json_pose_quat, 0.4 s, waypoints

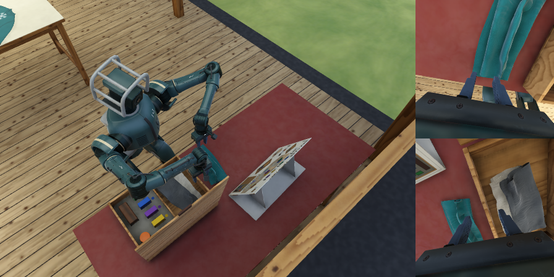R 463 -48 120, -2 -1 -100, -41 -91 2, 61. L 348 150 80, -1 -5 -100, -33 -94 5, 36. Base. Camera 892 -612 1485, -31 47 -82, 86 51 -3
{"right": {"position": [0.463, -0.048, 0.120], "rotation": [0.009, 0.977, -0.211, -0.009], "gripper": 0.061}, "left": {"position": [0.348, 0.150, 0.080], "rotation": [0.024, 0.985, -0.169, -0.001], "gripper": 0.036}, "base": [0.000, 0.000, 0.000]}

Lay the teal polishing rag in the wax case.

{"right": {"position": [0.493, 0.031, 0.118], "rotation": [0.015, 0.970, -0.243, -0.009], "gripper": 0.045}, "left": {"position": [0.349, 0.151, 0.060]}}
